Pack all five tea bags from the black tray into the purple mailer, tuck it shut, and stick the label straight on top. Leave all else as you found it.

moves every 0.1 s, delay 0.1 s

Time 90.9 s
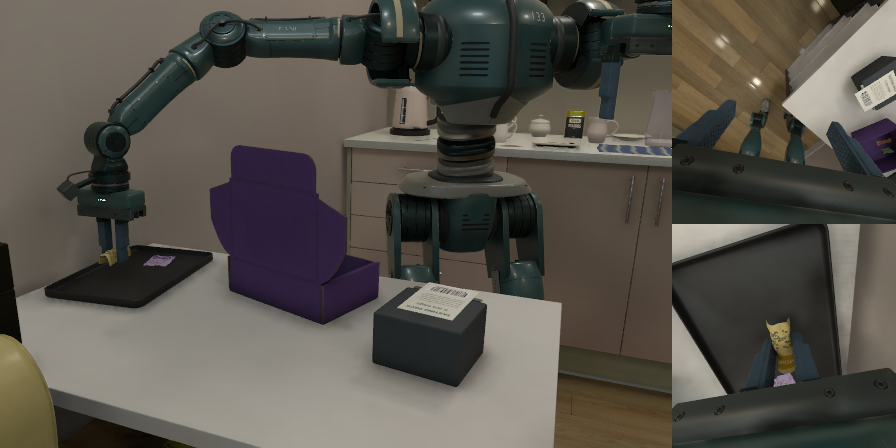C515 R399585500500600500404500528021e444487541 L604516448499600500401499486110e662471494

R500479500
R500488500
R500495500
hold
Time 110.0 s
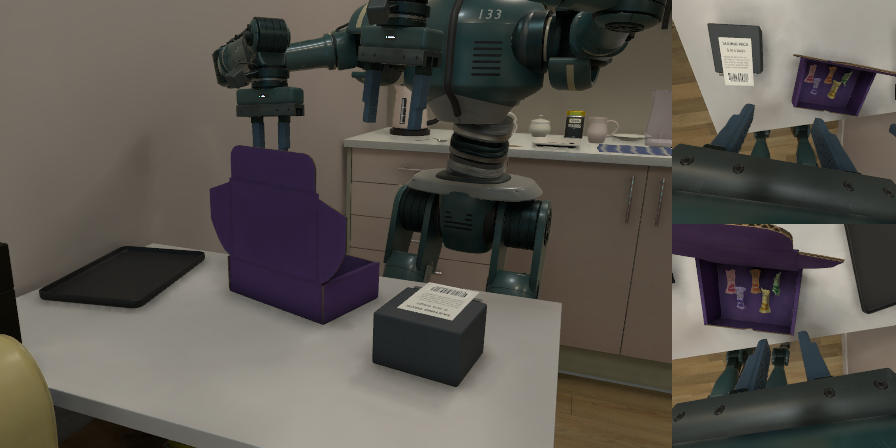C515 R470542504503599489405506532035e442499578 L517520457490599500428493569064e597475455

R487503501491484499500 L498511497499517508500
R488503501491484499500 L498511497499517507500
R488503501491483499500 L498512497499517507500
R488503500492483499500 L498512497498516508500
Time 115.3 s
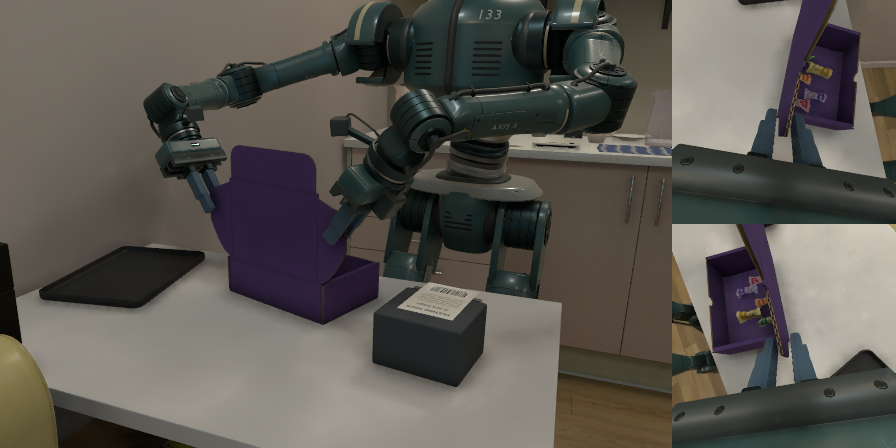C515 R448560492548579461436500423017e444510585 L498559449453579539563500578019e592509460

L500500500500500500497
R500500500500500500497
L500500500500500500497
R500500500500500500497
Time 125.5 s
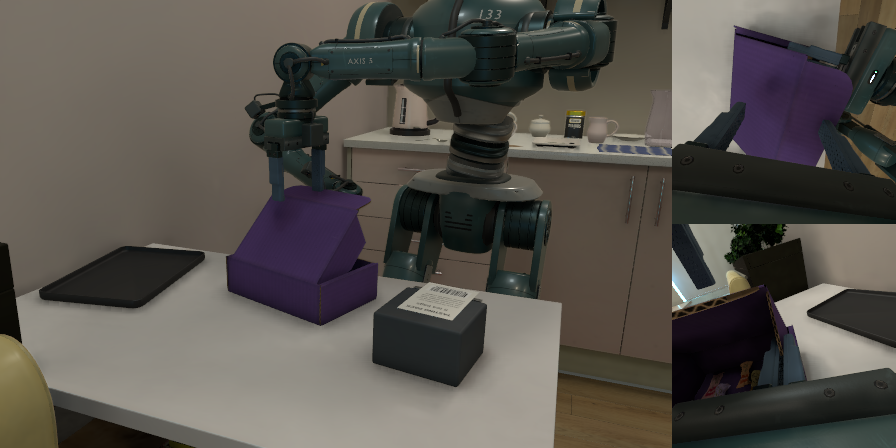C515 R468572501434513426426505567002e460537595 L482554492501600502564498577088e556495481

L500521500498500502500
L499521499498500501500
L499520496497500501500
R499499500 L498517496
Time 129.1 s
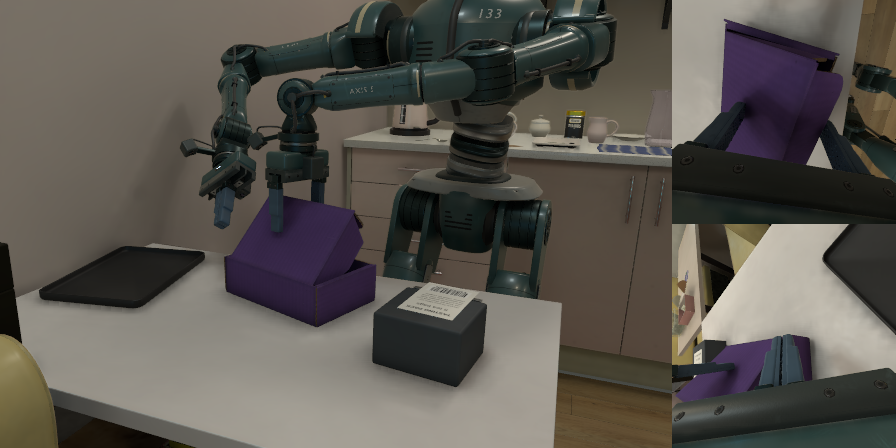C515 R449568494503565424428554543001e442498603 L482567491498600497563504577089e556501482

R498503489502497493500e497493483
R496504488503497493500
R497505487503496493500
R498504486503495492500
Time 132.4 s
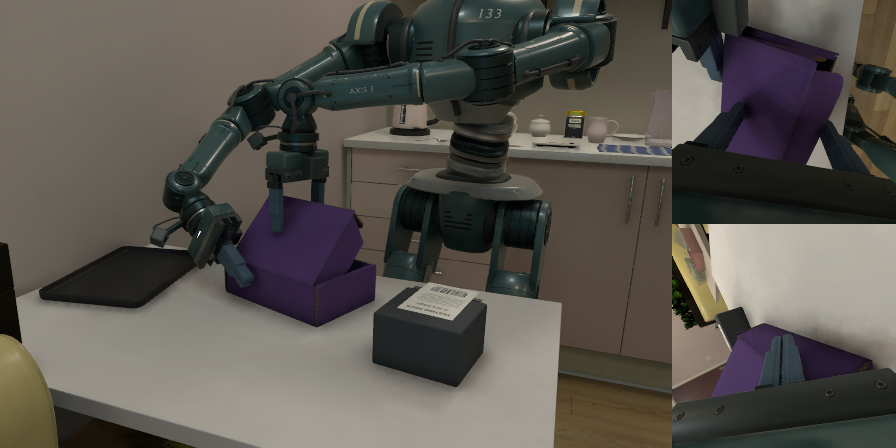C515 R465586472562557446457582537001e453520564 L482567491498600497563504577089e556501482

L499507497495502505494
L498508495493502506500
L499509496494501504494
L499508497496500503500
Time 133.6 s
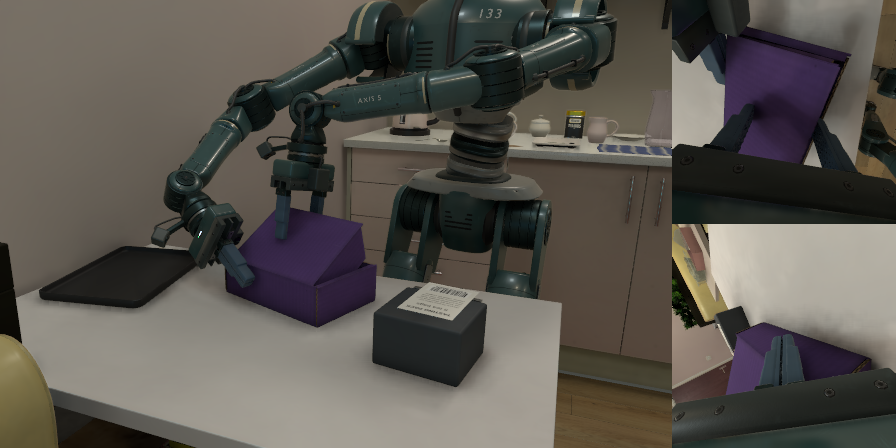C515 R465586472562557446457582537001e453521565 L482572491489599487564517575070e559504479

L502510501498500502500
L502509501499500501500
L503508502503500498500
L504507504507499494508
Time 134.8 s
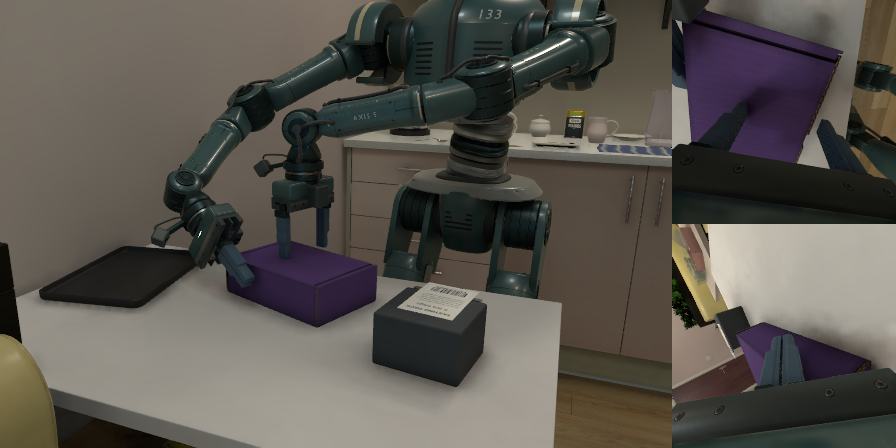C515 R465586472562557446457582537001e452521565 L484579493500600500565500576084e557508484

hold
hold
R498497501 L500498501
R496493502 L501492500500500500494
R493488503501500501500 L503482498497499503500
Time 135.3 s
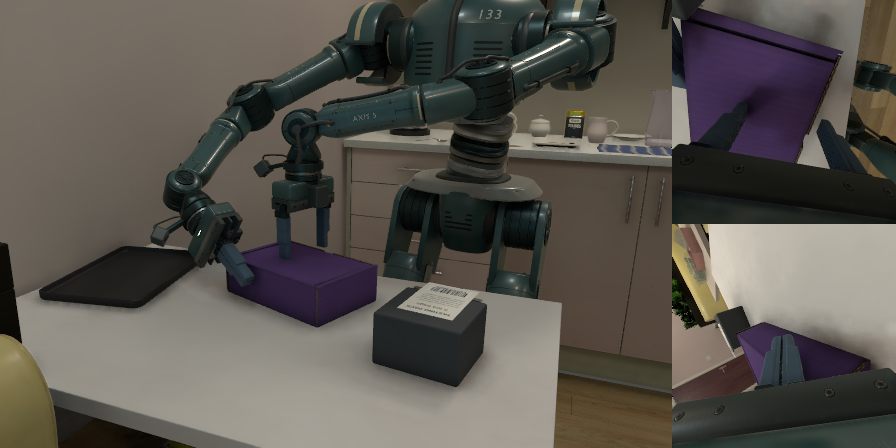C515 R464585472562557446457582537001e452520565 L485579494500600500565500576084e557508484

R490484505502500502533 L507476494493499505494
R489482506505500505500 L517476488489498507500e521481472
R489483507507500508500 L527480483486497509494e530480467
R489484506509500511500 L535485480485497511500e537482466
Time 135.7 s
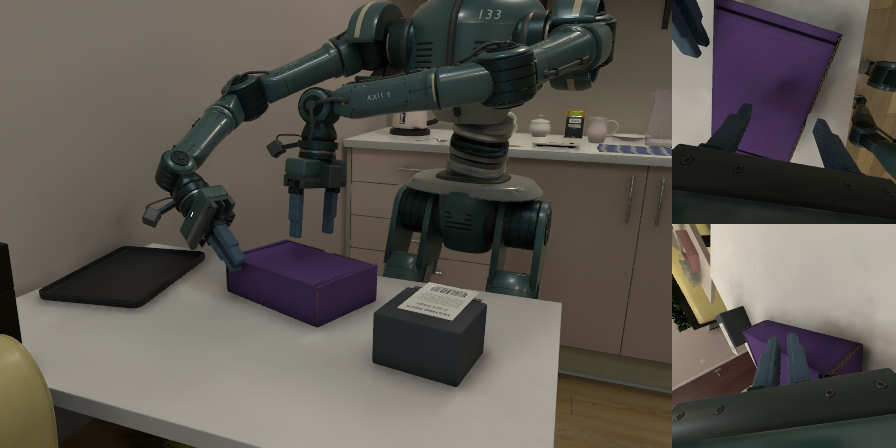C515 R460578474559563449452577541015e449515568 L490569490492599487563515576070e563502475

R489486506511500513500 L539488479485498511494
R491486507512500513500 L540488479485498510500
R494486507512500513500 L540488478485498510494
R500486507512500514500 L541491478485497510500
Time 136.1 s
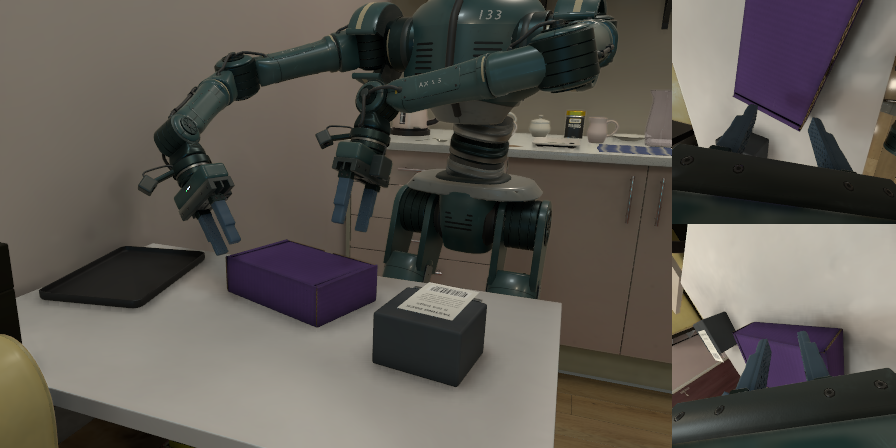C515 R456572477545581461439559553033e445504568 L506563480476591465555542572058e579495462

R504487508512501514500 L541493478485497510494
R507487509512501513500 L541496478484497510500
R508486509512500513500 L541498478484498511494
R509486508512500513500e503476486 L542500478484498511500e537504493
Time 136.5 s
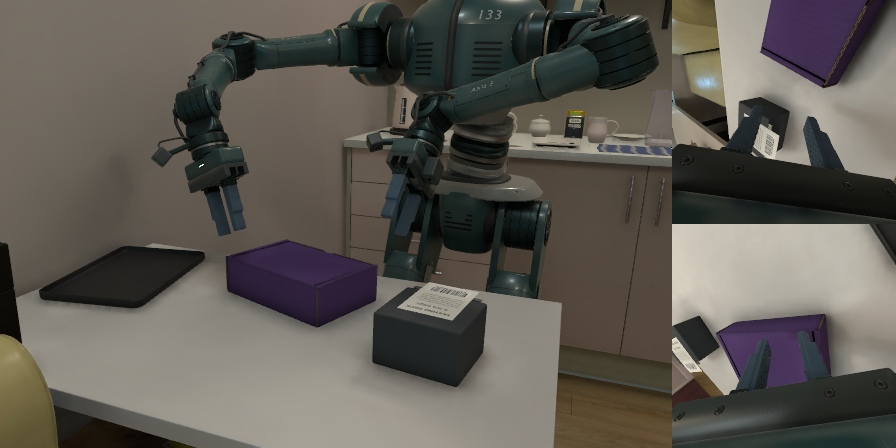C515 R457566481526594477430535562033e444494566 L524561470465575444543566562046e595494455

R509486508512500513500 L542500478485497510494e534504496
R508487508511501512500 L539500480485497510500e533506497
R507488508510501511500 L536500482486498510494e537513500
R506491506508500509500 L528499486489498507500e536517502
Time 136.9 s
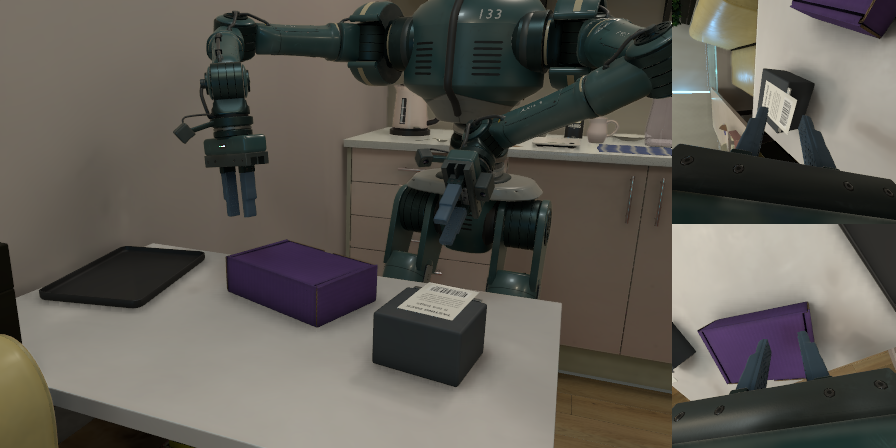C515 R461560485508599493426510566033e445485560 L541561461457555429529584546034e611496453

R504493503506500506500 L518499491493499504494e528516504
R501497502503500503500 L508500495496499502500
L502500499
hold
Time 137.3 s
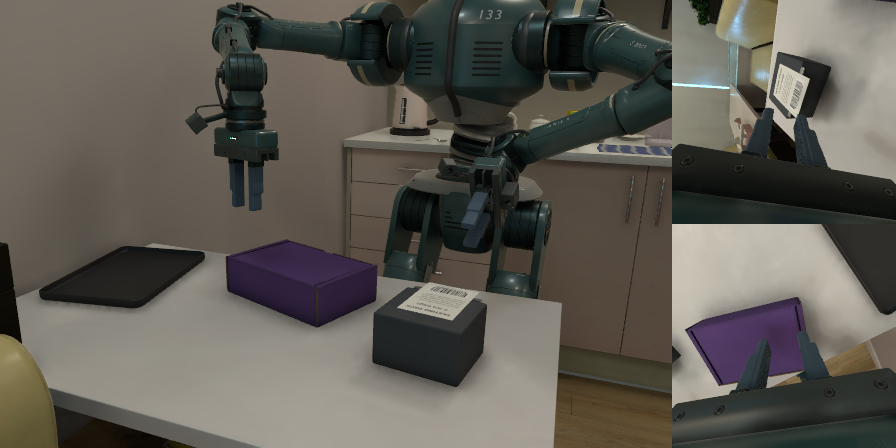C515 R462558486499600500425499566033e447481556 L548561458455545423523589539026e622502454

L500500500
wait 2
R501500500
L500500499
R501500500
hold
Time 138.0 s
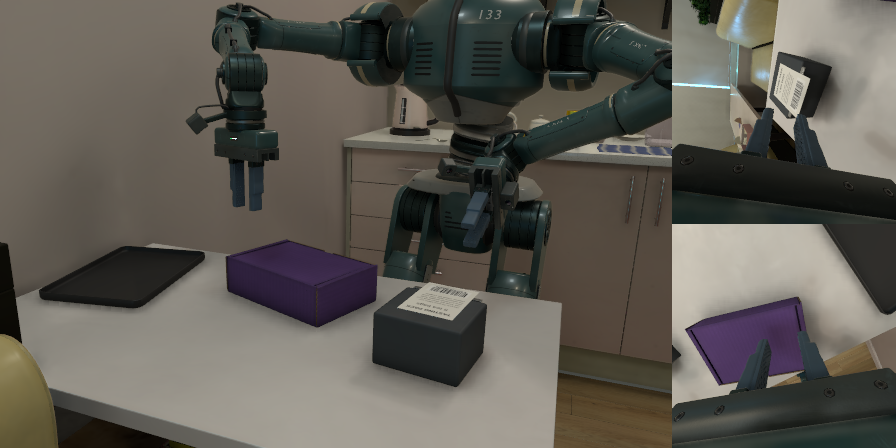C515 R462558486500600500425500566033e447481557 L548561458455545423523589539026e622502454

hold
L499504499498500501500
L498509497496500503500e502515504
L497516495493500505500e504526507
L497522494490500506500e504533510
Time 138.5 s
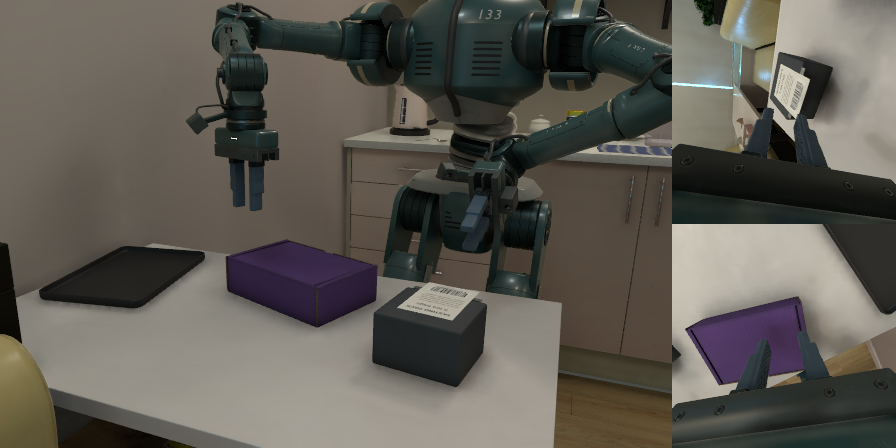C515 R462558486500600500425500566033e447481557 L548562457454542422521591537026e623505455

L496525493489501506500e503535513
L495524492488501506500e503534515
L494519491490500505500e499525511
L494513489493500504500e494514506
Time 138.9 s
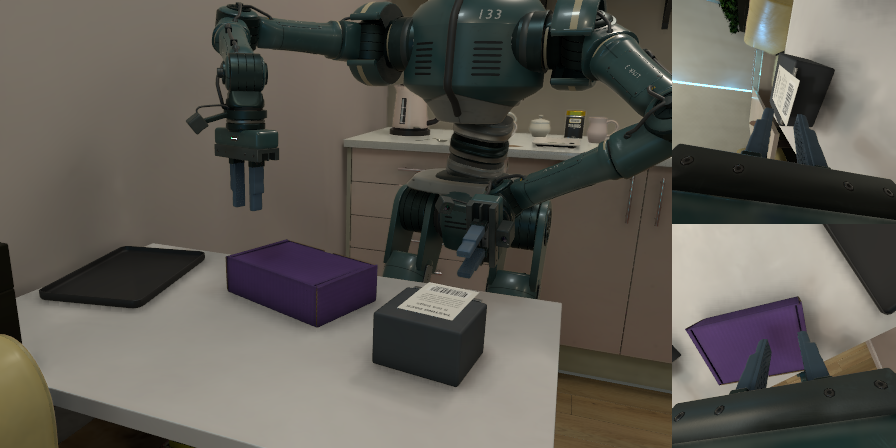C515 R462558486500600500425500566033e447481556 L546572454451525417513597521026e624519460

L492507487496500503500
L492504485498500502500
L492502486498500501500
L492501487
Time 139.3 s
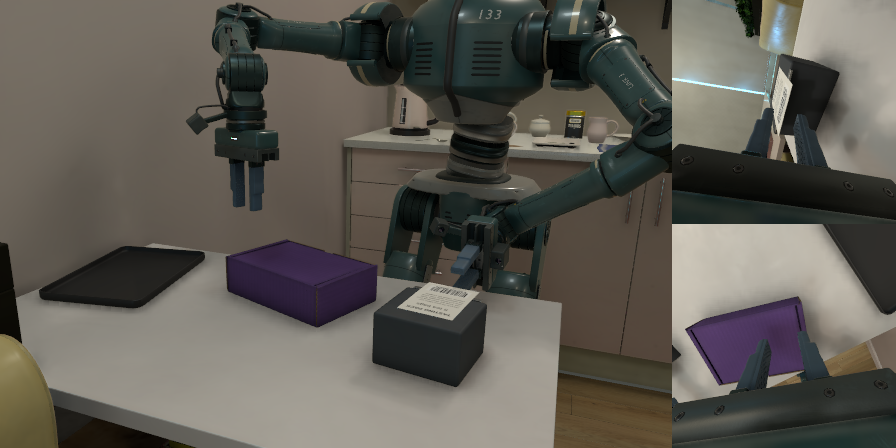C515 R462558486500600500425500566033e447481556 L543576448450516415508599514026e621523462

L494501490499500501500
L497501493
L499500497
hold
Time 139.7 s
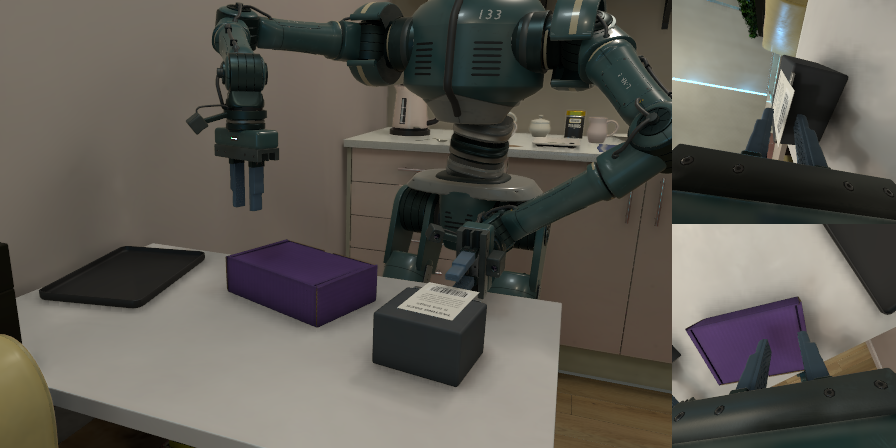C515 R462558486500600500425500566033e447481556 L540577444450514415507599512026e620523462

L500500500
L500500500500500500474
hold
hold
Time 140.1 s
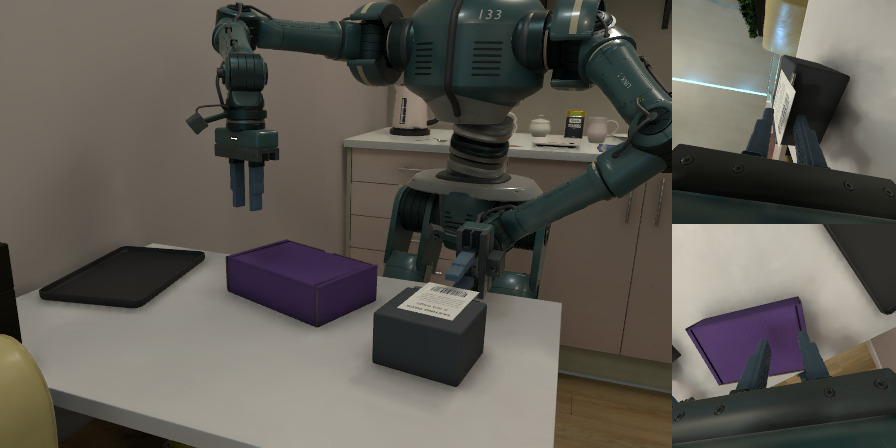C515 R462558486500600500425500566033e447481557 L540577444450514415507599512021e620523462

hold
hold
hold
hold
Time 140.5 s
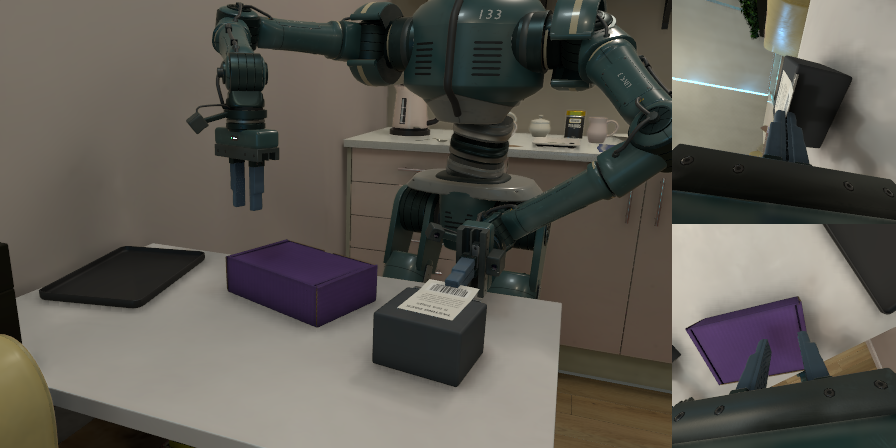C515 R462558486500600500425500566033e447481556 L540576443450513415507599512000e620523461

L501501502
L502498503
L504492507
L506486512501500499500e505492496
L508480513502500499500e507488495
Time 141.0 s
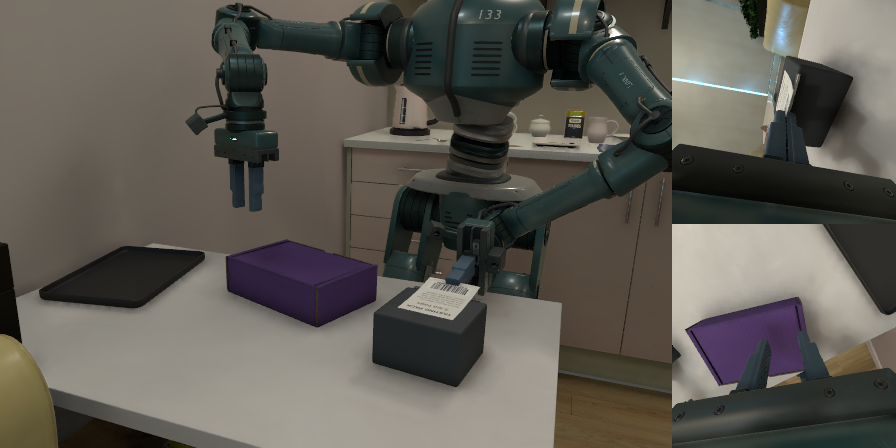C515 R462558486500600500425500566033e447481556 L541575445450514415507599512000e621522461

L509477514503500498500
L509475515503500498500
L508476515503500499500
L506482511502500499500
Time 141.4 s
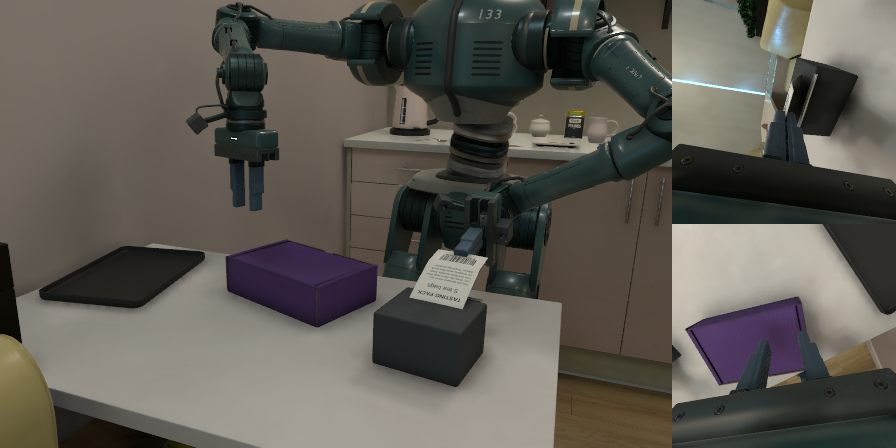C515 R462558486500600500425500566033e447481556 L545565451450519416510598516000e625517459

L504488507
L502494503
hold
L500500500
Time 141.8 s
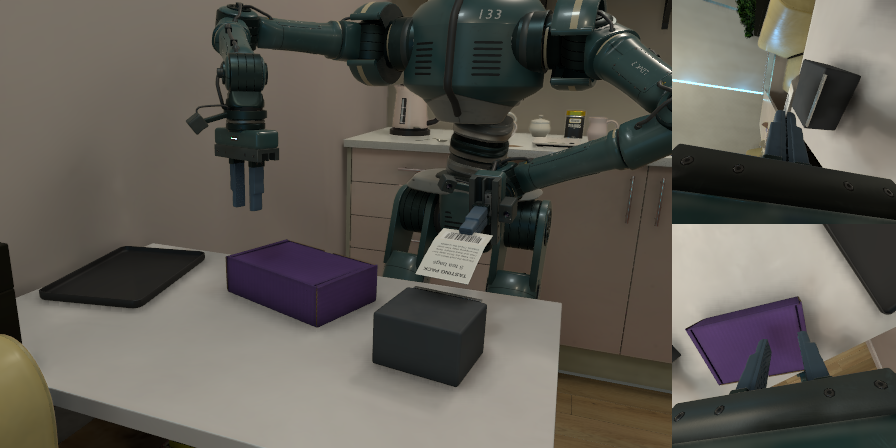C515 R462558486500600500425500566033e447481556 L547559454450521416511598518000e628515459

hold
hold
hold
L494501504
L486501509500501500500e484504499
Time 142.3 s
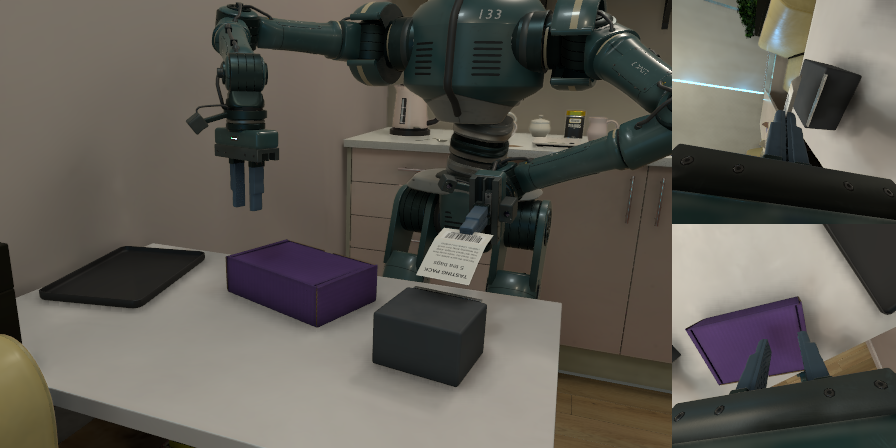C515 R462558486500600500425500566033e447481556 L547559454450521416511598518000e628515459

L476500516500503500500e474507500
L467500522500504500500e467512503
L461501526501504500500e461515506
L459502527501504500500e459514509
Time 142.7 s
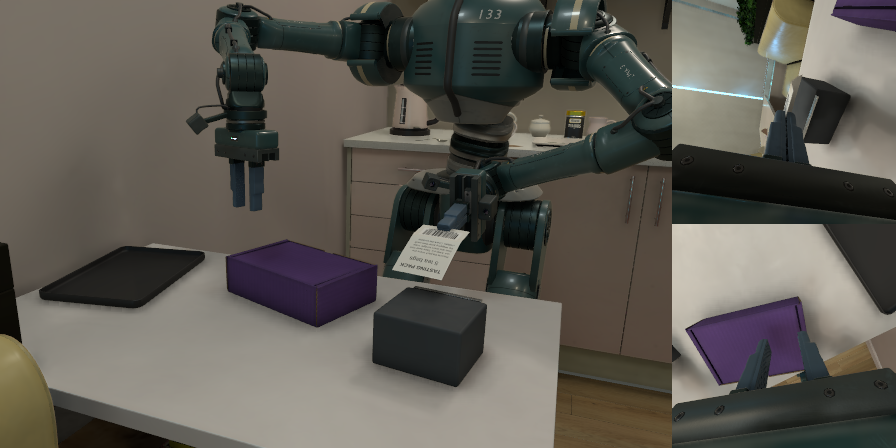C515 R462558486500600500425500566033e447481556 L537559461447520418511598517000e617519459

L458501528500504500500e459513511
L458501528500504500500e460512514
L458501528500504500500e462511515
L459501528500505500500e463509517
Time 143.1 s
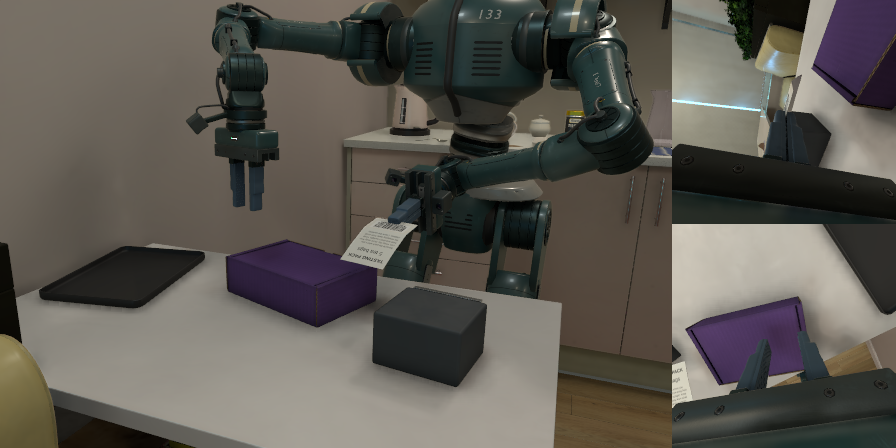C515 R462558486500600500425500566033e447481556 L519560473443521421512598517000e600525464

L459501528500505500500e464507519
R502501499 L459501527500504500500e466506520
R505503496 L463503523500504500500e471505520
R509506493 L468506518500504500500e477504517
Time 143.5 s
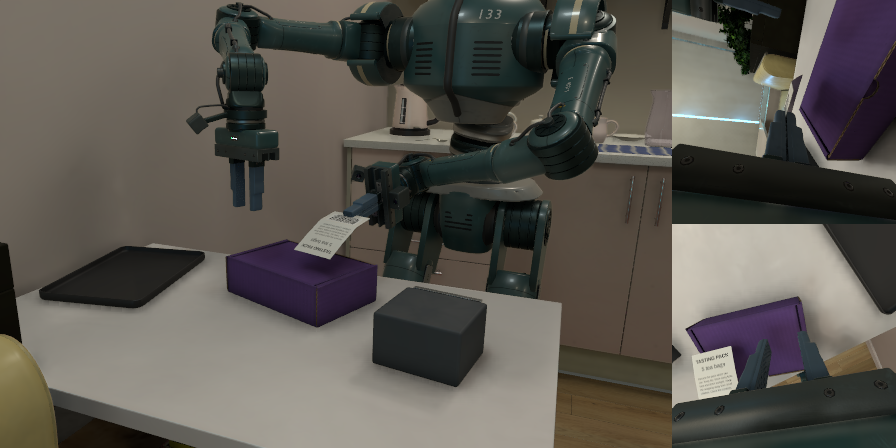C515 R462558486500600500425500566033e447481556 L501560485438521424513598516000e584528473

R515509490 L477511509
R521513487 L485515500
R523514485 L492516496
R522514484 L496516496
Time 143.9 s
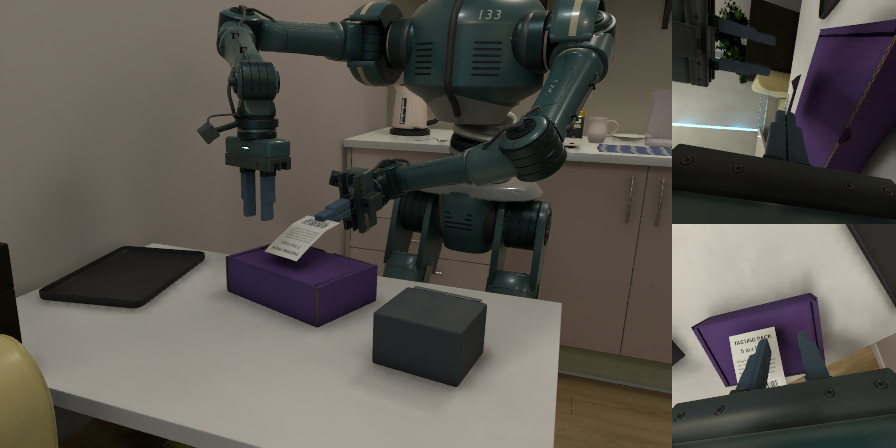C515 R468562482500600500425500566033e450483551 L491565489436520426513598515000e577530479

R519516487 L499514498
R515518490 L500512501
R509521495 L502511502
R505522499e505509494 L502510502
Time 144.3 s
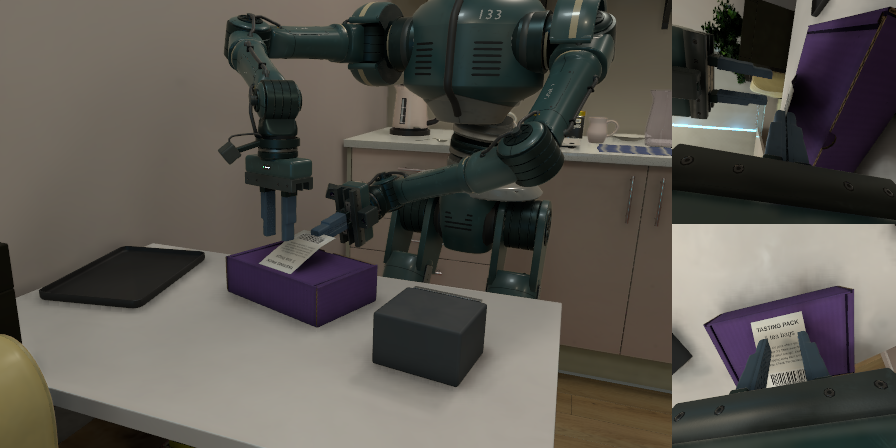C515 R477569476499600500425500566033e455488543 L490571489435520427513598515000e577533481

R502521500 L502509502
R501517500 L501508502
R500513501 L501506501
R499510500 L501504501
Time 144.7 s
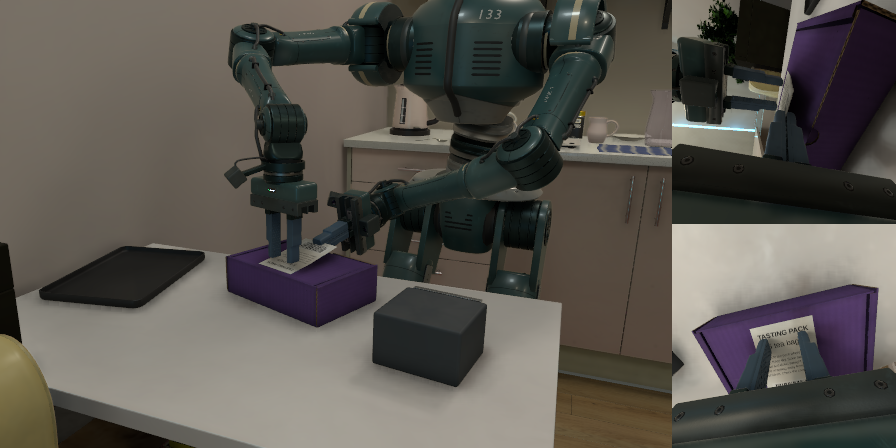C515 R478578476500600500425500566033e457492541 L490575490435521427514598515000e577535483

R500508500
R500506500 L500501500500500500510
hold
hold
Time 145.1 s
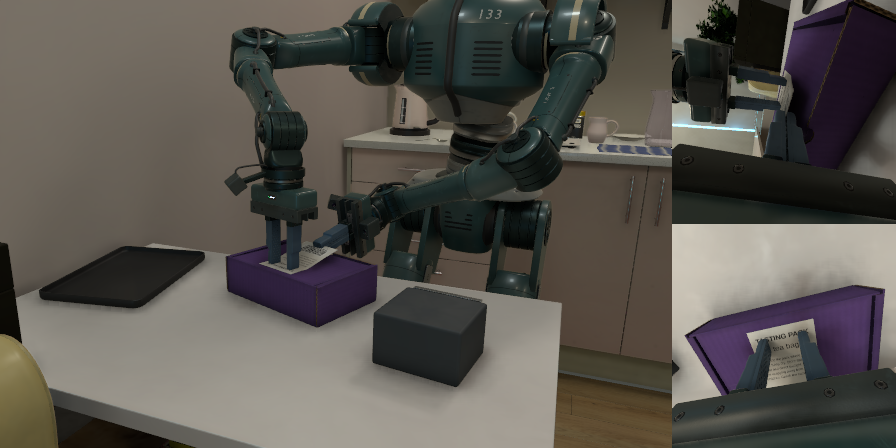C515 R478580476499600500425499567034e457493541 L491576490435520427513598515001e577535483

hold
L501500501
L502499502
L505498504
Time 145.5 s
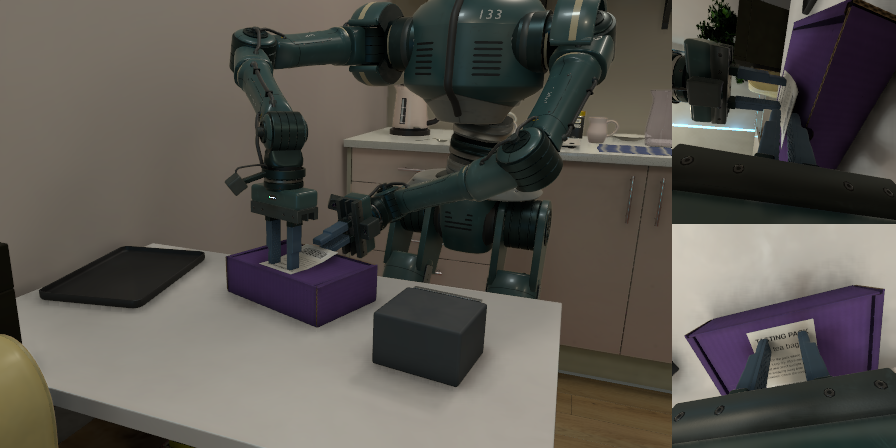C515 R478580476499600500425499567034e457493541 L491576490435520427513598515010e577535483

L511496508e503498496
L517496511
L516496510
L513497506501500500540
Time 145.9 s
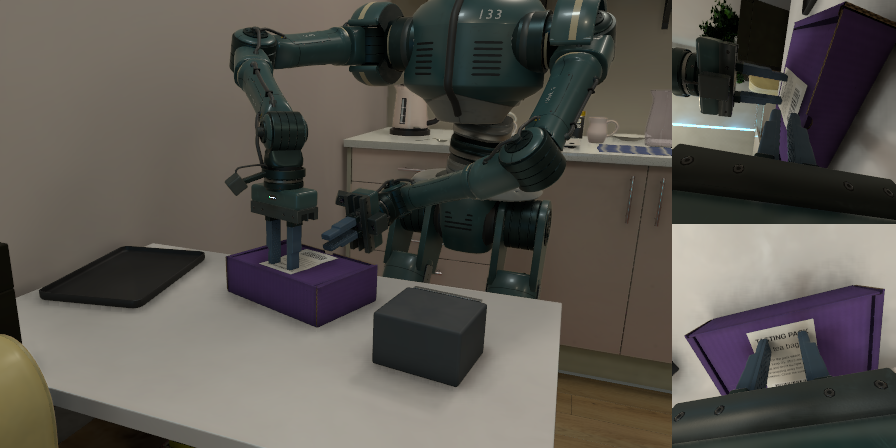C515 R478580476499600500425499567034e457493541 L495574493435520427513598515010e579535482

R500502500 L513496498
R501498501 L516496490
R504494504 L523493482
R507490507 L529490478e524487476
